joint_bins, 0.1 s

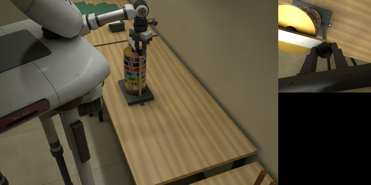R joints -78 106 72 105 70 102 -41, 661 174 340, 0 0 -100, 16 -99 0, 33. Torso joints 666. Base. Camera -82 -696 1034, 49 58 -65, 77 -64 0

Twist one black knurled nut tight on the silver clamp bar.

130 126 127 126 129 131 170 1 128 128 128 128
